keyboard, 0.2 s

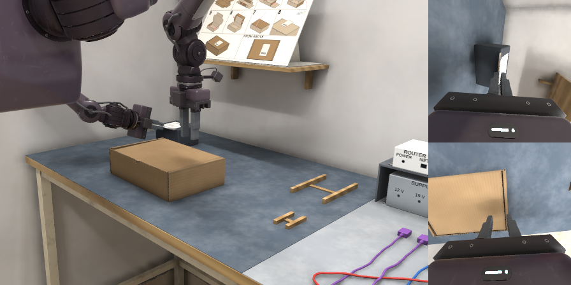R -59 277 1101, 0 100 0, 67 0 -74, 30. L -189 354 1512, 62 31 72, 20 -95 23, 4. Base. Camera 1239, 0 26 96, 100 -2 0

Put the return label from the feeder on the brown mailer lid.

L> x4
